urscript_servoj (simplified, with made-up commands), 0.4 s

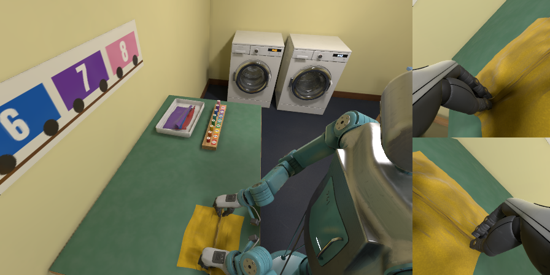R joints 28 18 -56 112 -13 -85 60, 459 -62 18, 15 0 -99, 99 -3 15, 0, tips 15 35 125, 21 49 125, 4 51 125. L joints 21 27 -44 119 -6 -76 50, 463 133 20, 16 -1 -99, -99 2 -16, 0, tips 15 -39 125, 23 -50 126, 5 -49 126. Torso joints 288. Base. Camera 420 374 818, 17 -73 -66, -97 -24 1
right: servoj([0.4931, 0.3088, -0.9793, 1.9620, -0.2217, -1.4806, 1.0395])
right: rq_move(255)
right: set_thumb([0.015, 0.035, 0.125])
right: set_index([0.021, 0.049, 0.125])
right: set_middle([0.004, 0.051, 0.125])
left: servoj([0.3633, 0.4745, -0.7668, 2.0725, -0.0977, -1.3319, 0.8782])
left: rq_move(255)
left: set_thumb([0.015, -0.039, 0.125])
left: set_index([0.023, -0.050, 0.126])
left: set_middle([0.005, -0.049, 0.126])
set_torso([0.288])
set_base([0.000, 0.000, 0.0000])

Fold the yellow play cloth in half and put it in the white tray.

right: servoj([0.4970, 0.3082, -0.9760, 1.9704, -0.2177, -1.4893, 1.0334])
right: set_thumb([0.016, 0.051, 0.120])
right: set_index([0.020, 0.041, 0.122])
right: set_middle([0.004, 0.047, 0.123])
left: servoj([0.3651, 0.4752, -0.7644, 2.0799, -0.0943, -1.3402, 0.8753])
left: set_thumb([0.017, -0.057, 0.119])
left: set_index([0.020, -0.039, 0.120])
left: set_middle([0.005, -0.045, 0.123])
set_base([0.000, 0.000, 0.0001])
